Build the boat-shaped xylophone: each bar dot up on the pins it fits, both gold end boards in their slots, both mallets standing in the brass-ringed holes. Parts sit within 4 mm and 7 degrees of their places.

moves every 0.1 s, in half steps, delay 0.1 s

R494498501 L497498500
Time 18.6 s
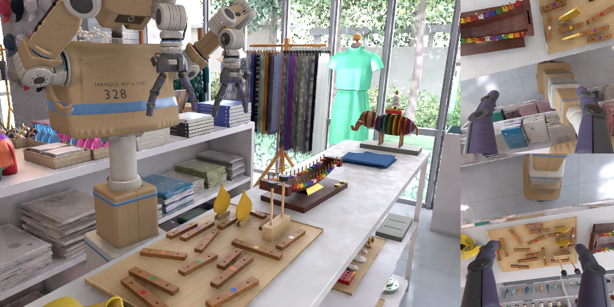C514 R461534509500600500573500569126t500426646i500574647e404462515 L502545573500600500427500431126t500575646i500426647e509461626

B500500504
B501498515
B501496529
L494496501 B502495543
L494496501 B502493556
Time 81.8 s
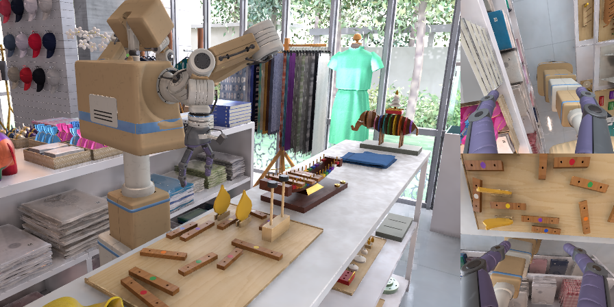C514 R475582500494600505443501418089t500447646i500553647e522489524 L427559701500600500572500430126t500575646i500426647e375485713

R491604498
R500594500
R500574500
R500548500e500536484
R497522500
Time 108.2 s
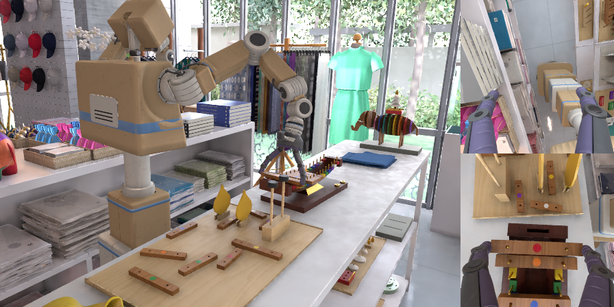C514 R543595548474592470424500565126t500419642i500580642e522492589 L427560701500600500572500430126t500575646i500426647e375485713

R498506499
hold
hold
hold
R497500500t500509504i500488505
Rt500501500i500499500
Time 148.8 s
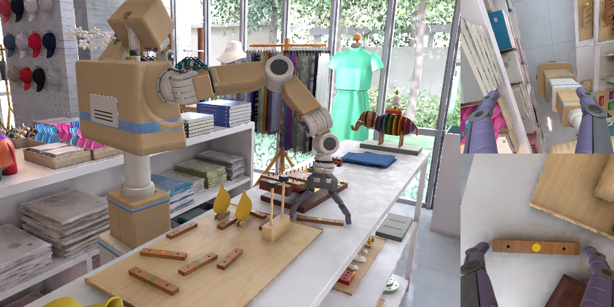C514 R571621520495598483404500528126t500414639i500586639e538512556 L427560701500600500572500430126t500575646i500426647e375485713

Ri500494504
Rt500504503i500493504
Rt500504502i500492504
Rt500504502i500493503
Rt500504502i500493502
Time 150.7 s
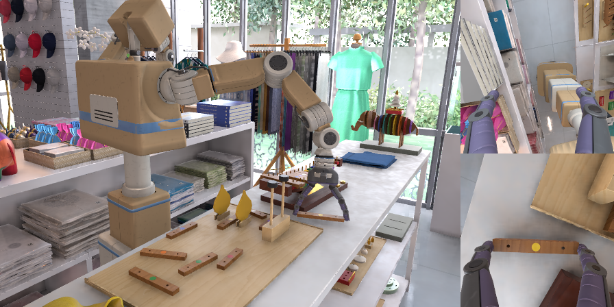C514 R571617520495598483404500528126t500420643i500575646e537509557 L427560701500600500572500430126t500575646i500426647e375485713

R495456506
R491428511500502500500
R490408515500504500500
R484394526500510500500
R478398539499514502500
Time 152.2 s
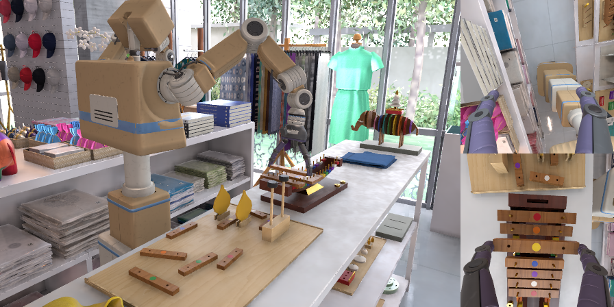C514 R551592558487598486425500566126t500421644i500575646e519482582 L427560701500600500572500430126t500575646i500426647e375485713

hold
hold
hold
R498502499
R500506497e508514506
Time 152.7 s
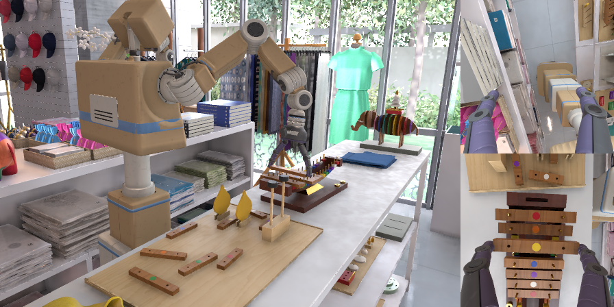C514 R551592559487598486424500566126t500421644i500575646e519483583 L427560701500600500572500430126t500575646i500426647e375485713

R500508497e507518511
R500504497e504516511
R498504499e504512508
R497502500
R496504499
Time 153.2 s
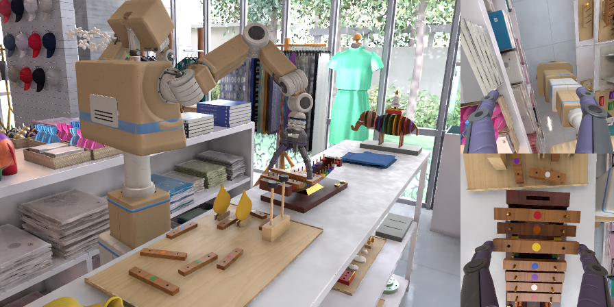C514 R552594558487598486424500565126t500421644i500575646e520486585 L427560701500600500572500430126t500575646i500426647e375485713

R497504497
R498506499
R497508500
R497508500
R498508499
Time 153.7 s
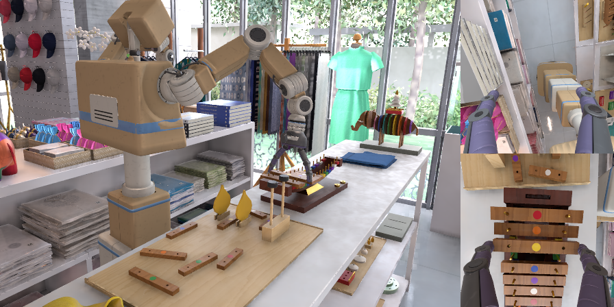C514 R552596558487598486424499565126t500421644i500575646e521487585 L427560701500600500572500430126t500575646i500426647e375485713

R498508499
R497510497
R496508499
R497504500
hold
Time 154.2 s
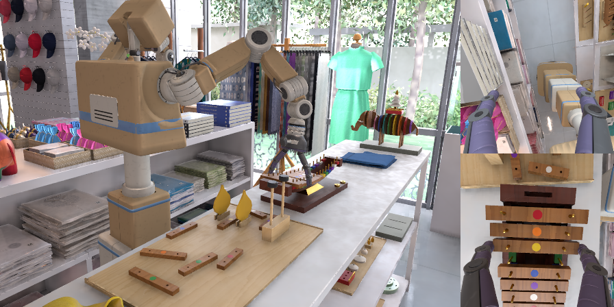C514 R552600558487598486424499565126t500421644i500575646e523490585 L427560701500600500572500430126t500575646i500426647e375485713

hold
R498498499t500512504i500486504
Rt500505502i500494502e502510507
Rt500499500i500501500
R497494500t500497498i500502499e498508512
R496478499t500495497i500504498e492494506
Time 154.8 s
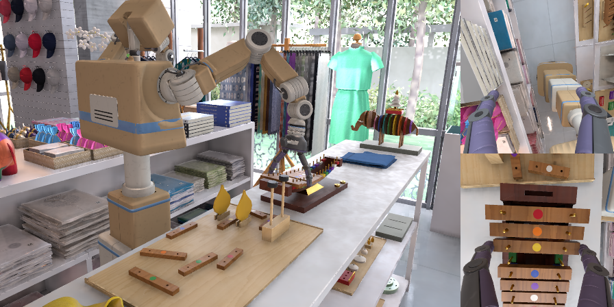C514 R552600558487598486424500565126t500421643i500577645e523491586 L427560701500600500572500430126t500575646i500426647e375485713

R495458496t500492494i500508494e486478501
R492438481t500495496i500507495
R488430461t500498499
R481452429499498502500i500502499
R475480402496498505500t500501501
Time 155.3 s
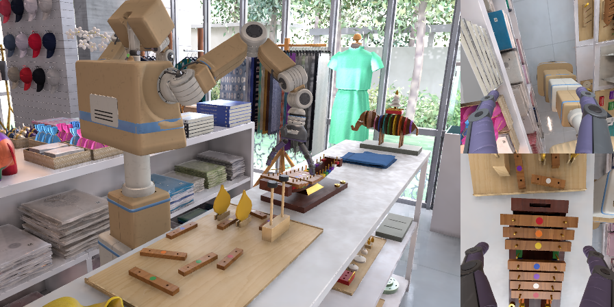C514 R551591556488598486424500565126t500413638i500584640e519484585 L427560701500600500572500430126t500575646i500426647e375485713

R472498386496498505500
R471502385495498503500
R467504387495498503500
R464502390495498503500
R458502390e524514442
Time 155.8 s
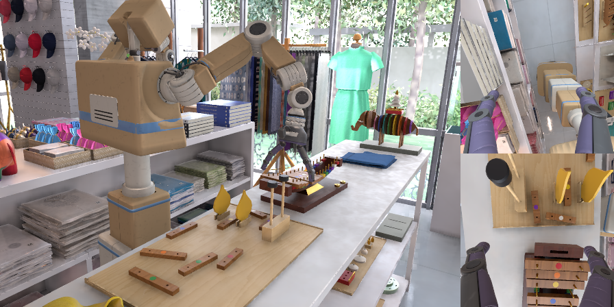C514 R545587530485597483423499564126t500414639i500585640e524485575 L427560701500600500572500430126t500575646i500426647e375485713

R456502391496498502500e521514440
R451502392495498503500e518516440
R449504395493498502500e518520440
R444508402495498503500e515522437
R437510404495498503500
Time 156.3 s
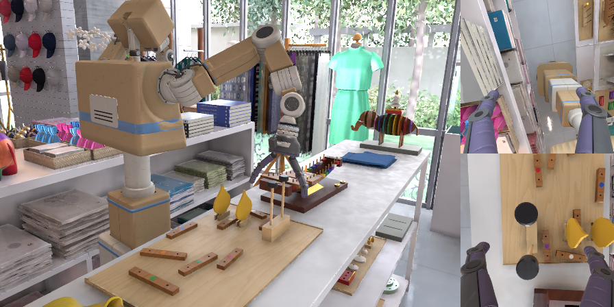C514 R534589501483596480422499563126t500414639i500585640e530489558 L427560701500600500572500430126t500575646i500426647e375485713

R433512408496498502500e505520431
R429512413494498501500e500520430
R422514415493498502500e498526431
R418514420495498503500
R413514423495498503500
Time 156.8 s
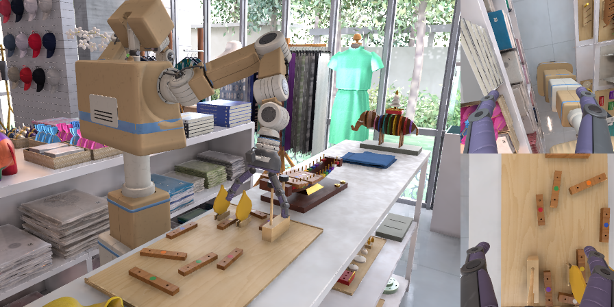C514 R517592476481595476421499561126t500414639i500585640e531495538 L427559701500600500572500430126t500575646i500426647e375485713

R409514428495498503500
R408514432495498503500
R407514436496498502500
R402514437496498502500
R398514439494498501500
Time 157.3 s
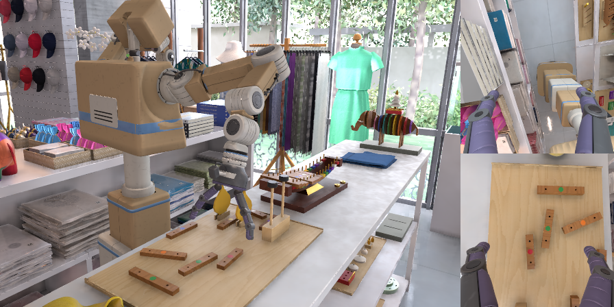C514 R492597455478593472420499560126t500414639i500585640e527506519 L427560701500600500572500430126t500575646i500426647e375485713

R399514443493498502500
R398516444495498503500
R407520449496498502500
R418524458496498502500
R443528471
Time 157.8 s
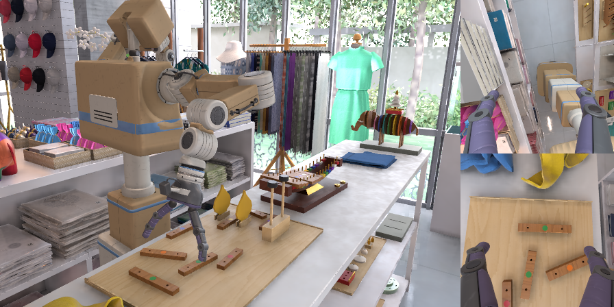C514 R466603440477592468419499559126t500414639i500585640e516522501 L427560701500600500572500430126t500575646i500426647e375485713

R466528485
R485518493
hold
hold
R499498502
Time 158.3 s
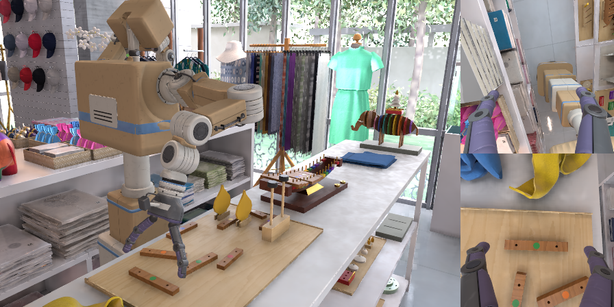C514 R458608436476591467419500558126t500414639i500585640e510529496 L427560701500600500572500430126t500575646i500426647e375485713

R499500502t500501501i500498501
R499512502i500499501
R500524500
R498534499
R497536500
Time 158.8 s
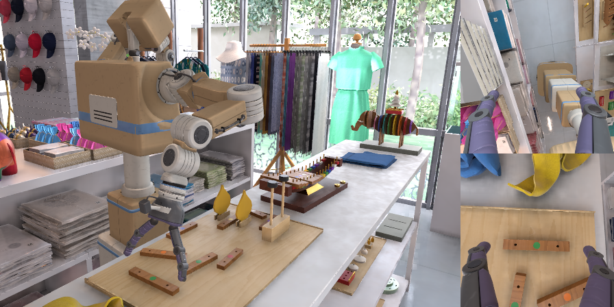C514 R458611436476591467419500558126t500415640i500584641e509529496 L427560701500600500572500430126t500575646i500426647e375485713

R497532500
R499524502
R497510500
R497502500
hold
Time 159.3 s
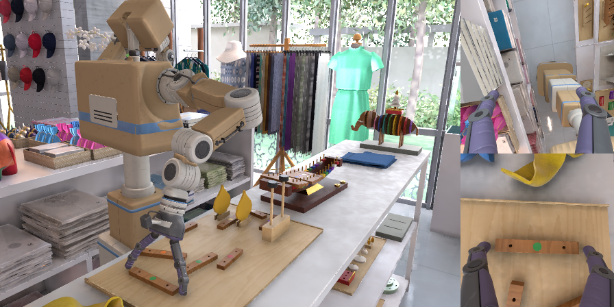C514 R458618436476591467419500558126t500415640i500584641e508532496 L427560701500600500572500430126t500575646i500426647e375485713

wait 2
Rt500506504i500493504
hold
Rt500506503
Rt500505502i500495503
Rt500504502i500495503
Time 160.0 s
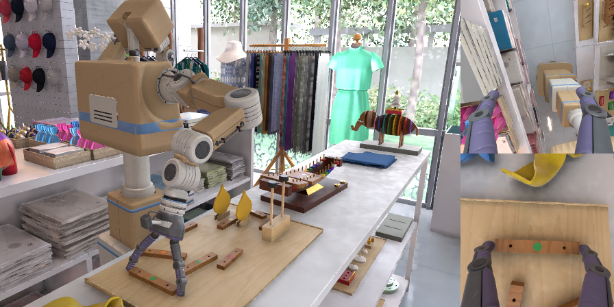C514 R458618436476591467419500558126t500421644i500578645e508532496 L427560701500600500572500430126t500575646i500426647e375485713

Ri500494502
Rt500504502i500493501
Rt500502501i500495502
Rt500507502i500489504
Rt500511504i500482507
R497496500t500513504i500479506
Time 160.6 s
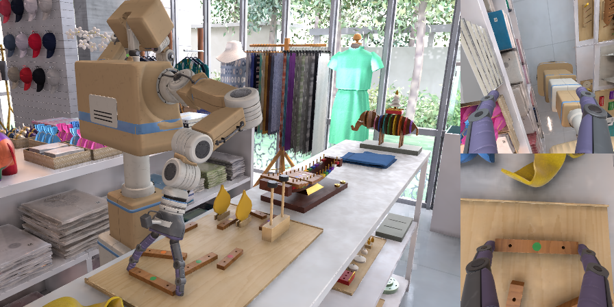C514 R458618436476591467419500558126t500423645i500575646e508532496 L427560701500600500572500430126t500575646i500426647e375485713

R497484500i500479506
R502466501t500513504
R512442507
R526426519
R543424536500502500500
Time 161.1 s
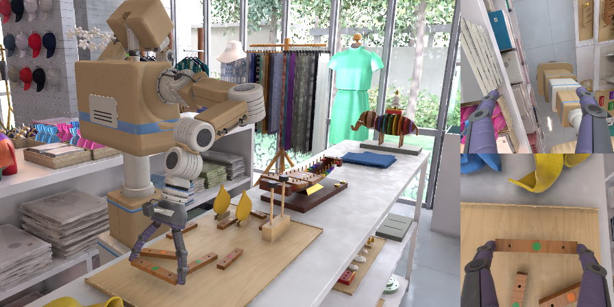C514 R460610437476591467419500558126t500424645i500574646e511528497 L427559700500600500572500430126t500575646i500426647e375485713

R556428546
R559432554
R556434561501504498500
R546434567
R537434572
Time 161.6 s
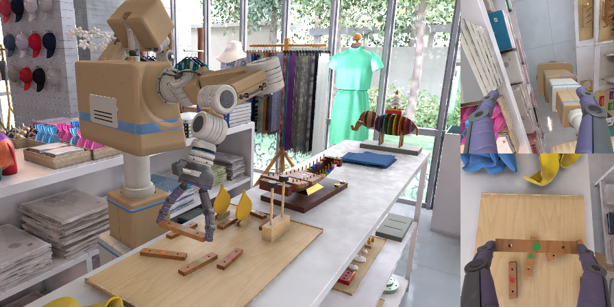C514 R475592451476591467420501560126t500424645i500574646e523511511 L427560701500600500572500430126t500575646i500426647e375485713

R529432578502502501500e530440587
R518432582502504501500
R509438577
R504446568
R500460550503502500500
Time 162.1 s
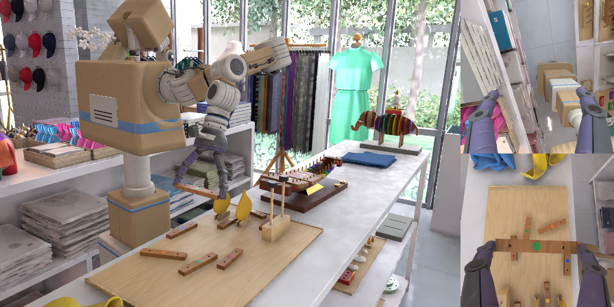C514 R481576471475591467421501561126t500424645i500574646e530498533 L427560701500600500572500430126t500575646i500426647e375485713

R499472533
R497484516
hold
hold
hold
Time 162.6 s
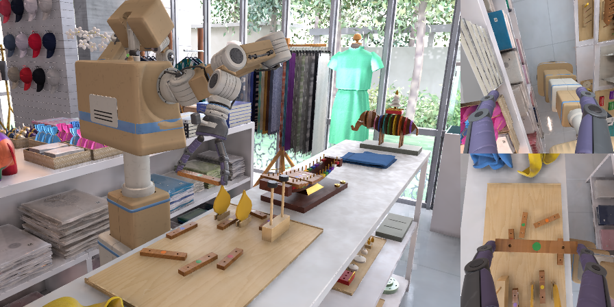C514 R482571477475591468421500562126t500424645i500574646e531494541 L427560701500600500572500430126t500575646i500426647e375485713

B502500500
R496496502 B506501500
B513502500
B520503500
B527504500
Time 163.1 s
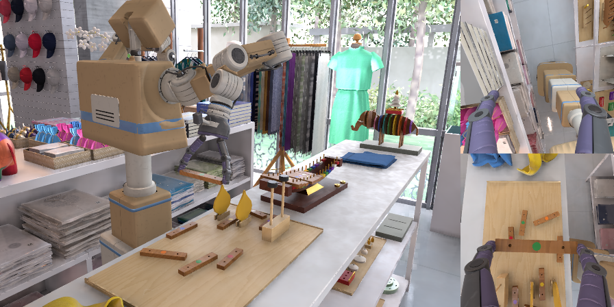C514 R483571479475591468421500562126t500424645i500574646e533494543 L428559702500600500572500430126t500575646i500426647e377485716

B533505501
B538505501
B541506501
B545507500
B547507501
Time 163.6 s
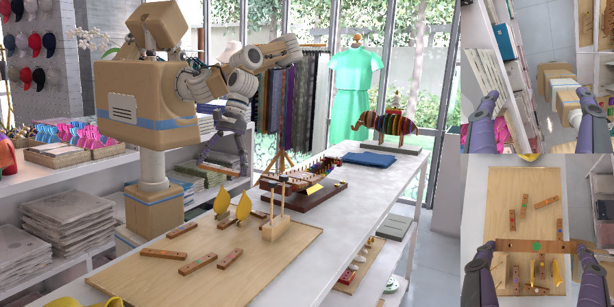C514 R495571496475591468421500561126t500424645i500574646e543494558 L440560719500600500572500430126t500575646i500426647e387485730

B549507501
B549507501
B546506500
B545506501
B541506501
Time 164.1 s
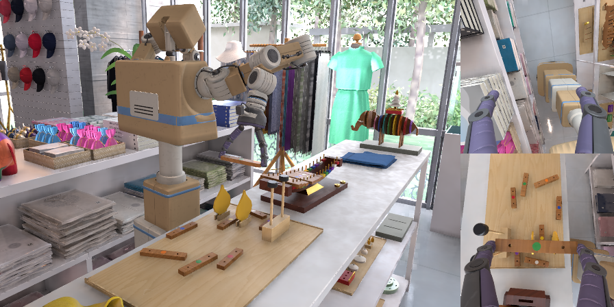C514 R510571516475591468421500561126t500424645i500574646e558494578 L455560740500600500572500430126t500575646i500426647e402485750

B537506501
B532505500
B526503500
B520502500
B512502500
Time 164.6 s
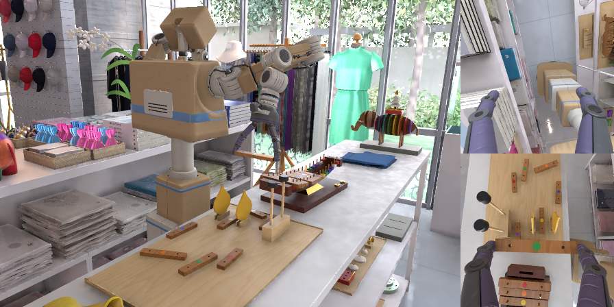C514 R521571530475591468421500561126t500424645i500574646e569494593 L464560754500600500572500431126t500575646i500426647e412485765

hold
Rt500514505i500482505
hold
hold
hold
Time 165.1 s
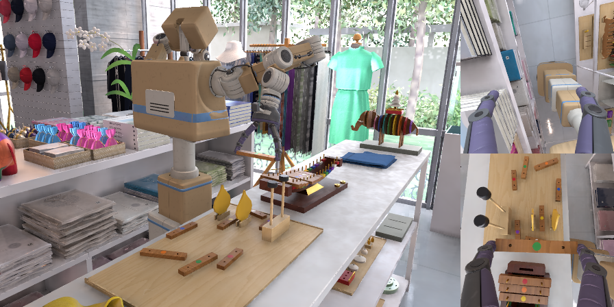C514 R521571532475591468421500561126t500424645i500574646e571494596 L465559755500600500572500431126t500575646i500426647e414485768

hold
hold
hold
R510500510
R527504527
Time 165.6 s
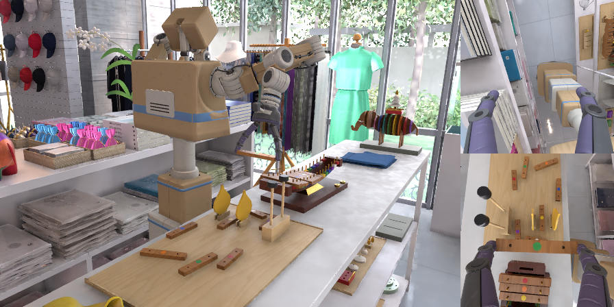C514 R522571532475591468421500561126t500424645i500575646e571494596 L466560755500600500572500431126t500575646i500426647e414485768

R547510547500502500500
R561516558500504500500
R569526565
R574536571501504498500
R572540570501504498500
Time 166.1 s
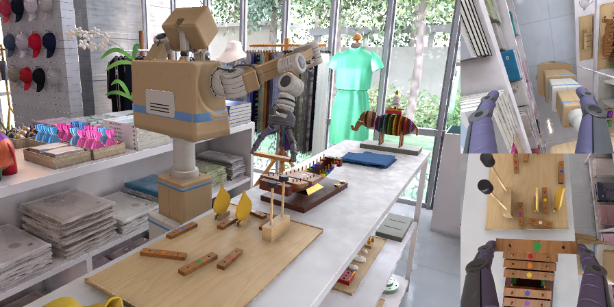C514 R535575544474591468422500563126t500424645i500575646e573498615 L466560755500600500572500431126t500575646i500426647e414485768

R574544571501504498500
R567546563
R558548553501502498500
R536544535
R519536518
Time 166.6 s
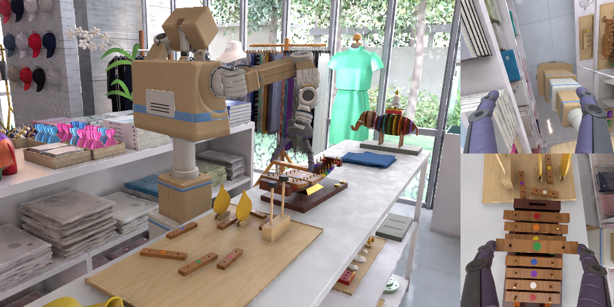C514 R555589562473591469424500565126t500424645i500575646e572506634 L466560755500600500572500431126t500575646i500426647e414485768

R506518505
hold
R497498500
hold
R497498500501500498500
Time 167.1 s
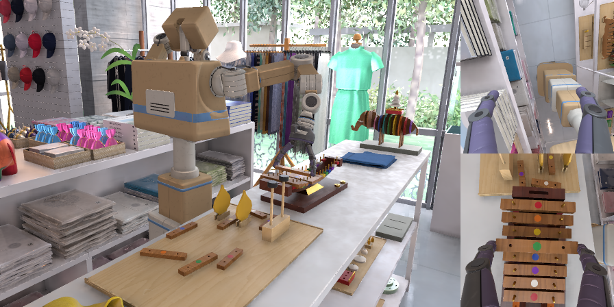C514 R557593564474591469424500565126t500424645i500575646e572509636 L465559755500600500572500431126t500575646i500426647e414485768

R497500497
R497504495501502498500
R497504495
R497504497
R497504500
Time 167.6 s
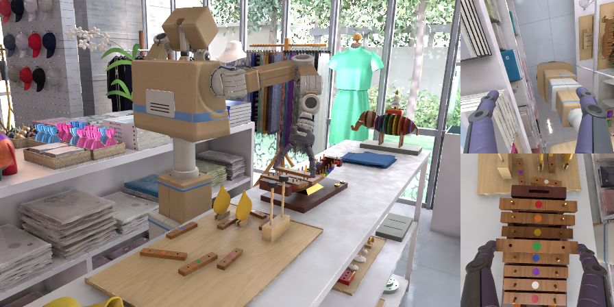C514 R556594563474592470425500566126t500424645i500575646e572509634 L466560755500600500572500431126t500575646i500426647e414485768

R497504500
R497504500
R497504500
R498506499
R498508499
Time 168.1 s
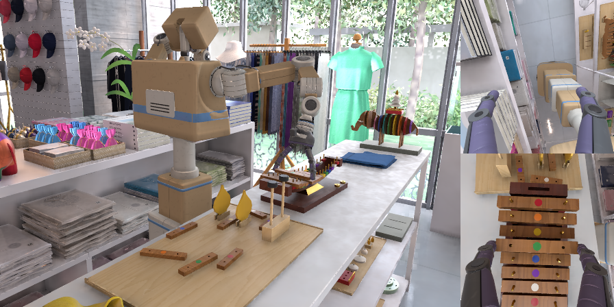C514 R556596563474592470425500566126t500424645i500575646e573511634 L466560755500600500572500431126t500575646i500426647e414485768

R497508500
R497508500
R497508500t500513504i500480505
R497508500
R496508499
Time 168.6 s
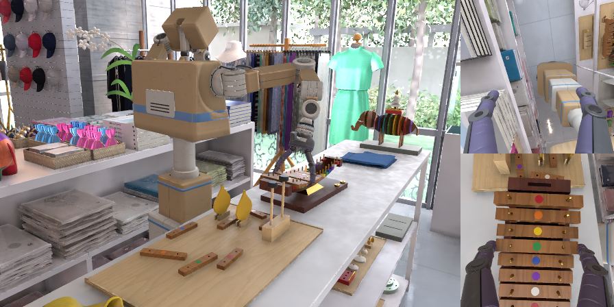C514 R557599563474592470424500566126t500424645i500574646e573513634 L466560755500600500572500431126t500575646i500426647e414485768

R496506499
hold
hold
hold
Rt500507503i500489504
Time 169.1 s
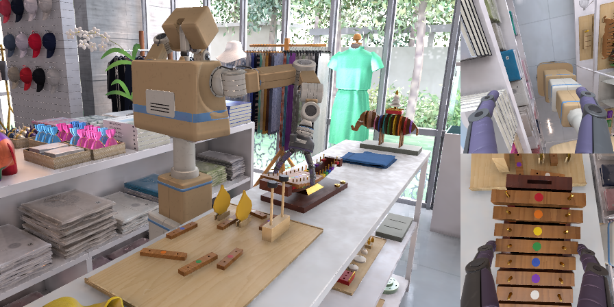C514 R556601563474592470424500566126t500424645i500574646e574514634 L466560755500600500572500431126t500575646i500426647e414485768

Rt500501500i500499500
Rt500498499i500502499
R498494499t500496498i500504498
R498482499t500492495i500508495
R496466499
R490448497t500497497i500505497
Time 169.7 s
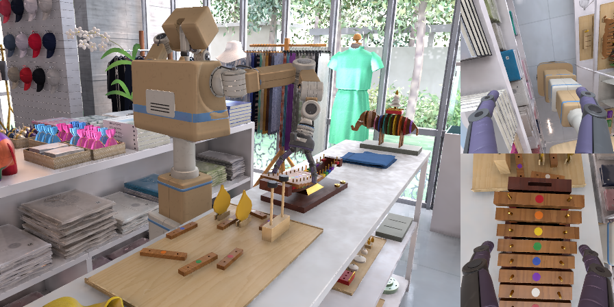C514 R557599563474592470425500566126t500419643i500579644e573513634 L466560755500600500572500431126t500575646i500426647e414485768

R485436490501500498500t500500499
R469452475504502495500t500501501e498456467
R455476460507506495500
R458494460505506497500i500499501
R469500472503502497500
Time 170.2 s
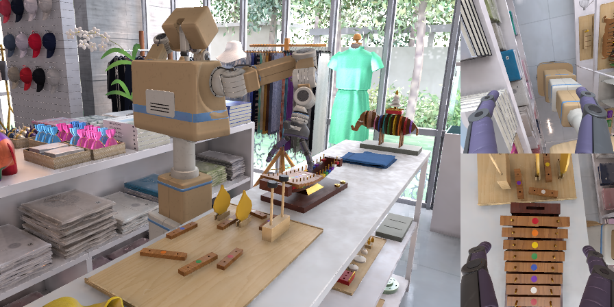C514 R551588558476593473426500567126t500416640i500584641e573503627 L465560755500600500572500431126t500575646i500426647e414485768

R483500486501500498500
R493498496
hold
hold
R483494486503502497500t500506504i500493504
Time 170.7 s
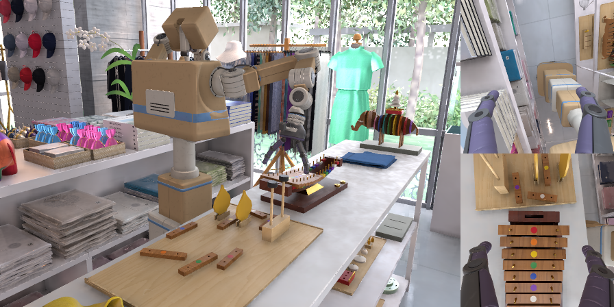C514 R547589555477594475426500568126t500417641i500583642e574503622 L466560755500600500572500431126t500575646i500426647e414485768

R467492470505504494500t500512505i500487505
R446496453509506492500t500512504
R433504440509508492500t500509502i500490502
R425526433509508489500i500486501
R425550433509506489500i500487500
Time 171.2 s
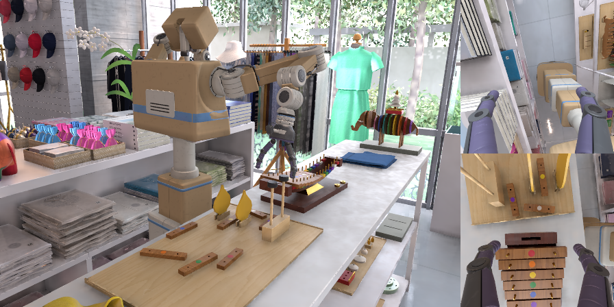C514 R536589544481597482430500571122t500430646i500569646e575501603 L465560755500600500572500431126t500575646i500426647e414485768

R440566447508506491500t500503500i500488500
R454570462505504494500t500510500i500489500
R469558477501502496500t500511500i500488500
R483542489500502497500t500510500i500488500
R493520496t500508500i500488500
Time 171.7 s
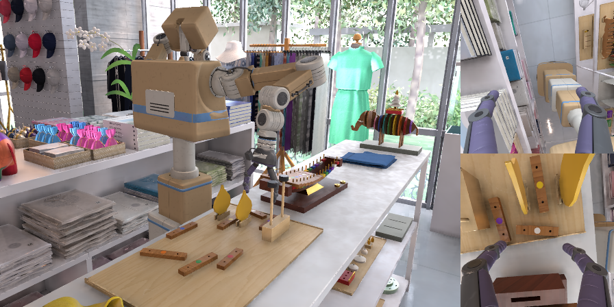C514 R524605534487598488433500574095t500439646i500551647e568511574 L466560755500600500572500431126t500575646i500426647e414485768

Rt500507500i500489500
Rt500508500i500495500
Rt500509500i500496500
Rt500510500
R498504499t500509500
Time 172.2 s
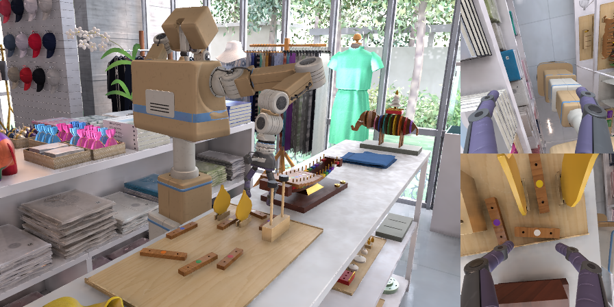C514 R523608533487598488433500574070t500452646i500539647e567512572 L466560755500600500572500431126t500575646i500426647e414485768

R500512500t500498500i500497500
R500520500t500502500i500491499
R498526499i500498500
R498526499t500509499i500493499
R497520500t500501499i500503500
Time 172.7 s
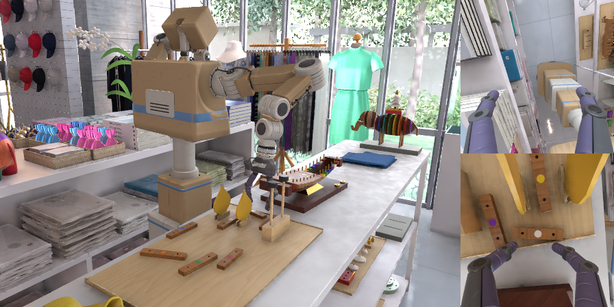C514 R524613533487598488433500574057t500459646i500533646e566513571 L466560755500600500572500431126t500575646i500426647e414485768

R497510500t500502500i500504500
R497504500
R491498495
R481498485
R474498478
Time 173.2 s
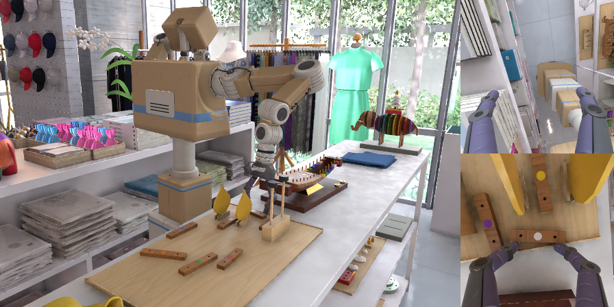C514 R523616532487598488433500574057t500462646i500536646e566515569 L466560755500600500572500431126t500575646i500426647e414485768

R472498477
R477496481
hold
hold
hold
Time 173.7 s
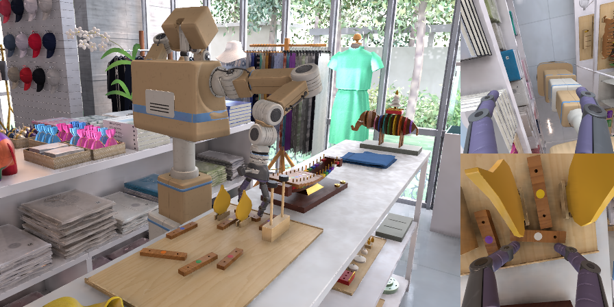C514 R518616528487598488433500574057t500462646i500536646e563518564 L465560755500600500572500431126t500575646i500426647e414485768

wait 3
R497498500
hold
hold
R497482500t500488500i500512500
R496464499t500476500i500524500
